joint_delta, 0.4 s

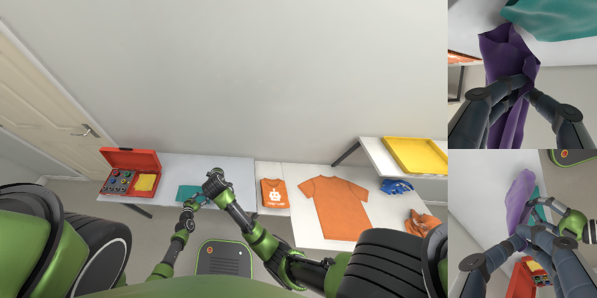R joints -50 0 112 -33 -78 -115, 418 97 289, 14 24 -96, -97 23 -8, 0, tips 0 -5 145, 12 1 147, -12 2 147. L joints -5 -27 83 -136 -17 34, 414 148 108, 72 -53 -46, 59 80 0, 0, tips 0 5 146, 12 -4 148, -12 -6 147. Torso joints 840. Base. Camera 105 7 1036, 59 5 -81, 8 -100 0

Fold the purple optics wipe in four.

R500500505500497498500t500520489i500483491m500482490 L501500497499502500507t500509499i500492499m500495499 B500500500
